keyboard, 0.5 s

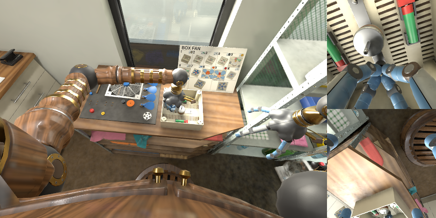R 448 607 222, -14 99 10, -98 -12 -16, 195, tips 0 -110 179, 109 0 179, 0 109 179, -109 0 179. L 54 768 449, -7 100 0, 35 3 -94, 8, tips 0 14 179, 12 0 179, 0 -14 179, -12 0 179. Base. Head 6 60. Camera 820, 0 87 49, 100 0 0

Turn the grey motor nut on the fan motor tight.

L> f11 i1 q14 x4
